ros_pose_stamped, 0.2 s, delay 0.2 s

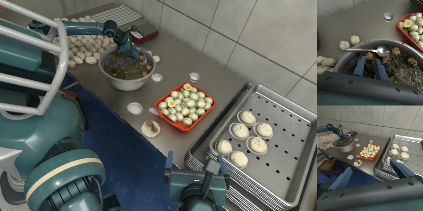R 330 -348 1183, 65 61 -45, 74 -66 17, 110. L 585 337 957, 63 -17 -76, -44 -88 -16, 29. Base. Camera 74 -453 1651, 44 47 -76, 82 -57 12
right_pose: {position: {x: 0.3300, y: -0.3480, z: 1.1826}, orientation: {x: -0.757, y: -0.388, z: -0.505, w: 0.147}}
right_gripper: {position: 0.1100}
left_pose: {position: {x: 0.5850, y: 0.3373, z: 0.9575}, orientation: {x: 0.907, y: -0.240, z: 0.346, w: 0.003}}
left_gripper: {position: 0.0287}
base: {forward: 0.0000, left: 0.0000, turn_left: 0.000}

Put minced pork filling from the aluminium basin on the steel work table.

right_pose: {position: {x: 0.3300, y: -0.3481, z: 1.1832}, orientation: {x: -0.756, y: -0.388, z: -0.505, w: 0.147}}
left_pose: {position: {x: 0.6050, y: 0.3329, z: 0.9361}, orientation: {x: 0.906, y: -0.240, z: 0.348, w: 0.002}}
base: {forward: 0.0000, left: 0.0001, turn_left: 0.000}
